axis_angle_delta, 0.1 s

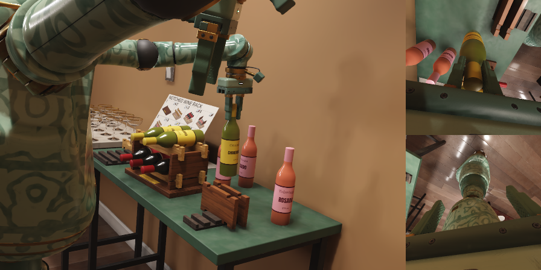R 278 -269 451, -9 12 -99, -48 -88 -6, 110. L 603 343 298, 4 1 -100, -94 -33 -4, 29. Base. Camera 69 -852 495, 34 92 -20, 94 -33 9

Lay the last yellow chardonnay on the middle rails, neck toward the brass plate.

right position: -0.1 0.0 0.0
left position: 0.0 0.6 0.4; rotation: 0.33 -0.94 0.00 4.6; gripper: 1.8
base: 0.0 0.0 0.0
